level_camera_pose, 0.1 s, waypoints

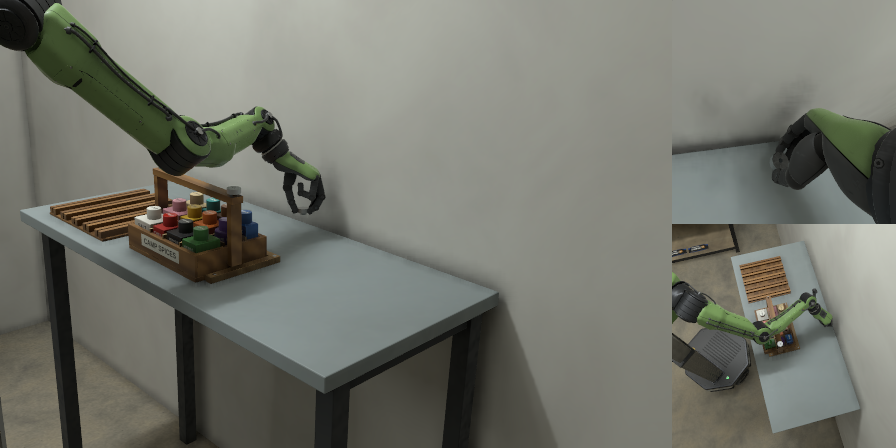R -58 493 1594, 4 100 -1, 100 -4 5, 20, tips 15 27 125, 24 63 126, 6 61 125, -10 42 59. Base. Camera 557, 1 32 95, 100 -4 0
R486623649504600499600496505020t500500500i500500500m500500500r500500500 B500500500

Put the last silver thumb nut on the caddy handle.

R469612648506600498599495513005t501507498i499495498m500497499r500501498
